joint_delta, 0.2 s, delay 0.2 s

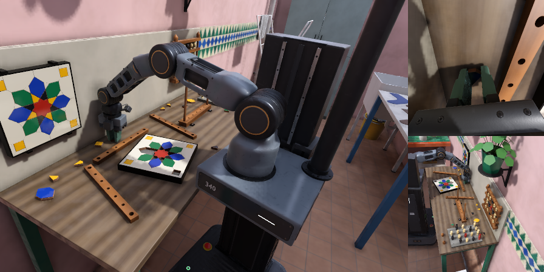R joints 83 69 61 0 50 70, 133 -583 20, 0 -1 -100, -46 89 -1, 19. Torso joints 552. Base. Camera 616 210 561, -71 -49 -50, -61 79 10

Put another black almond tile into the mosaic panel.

R499469534500497501481 B500500500
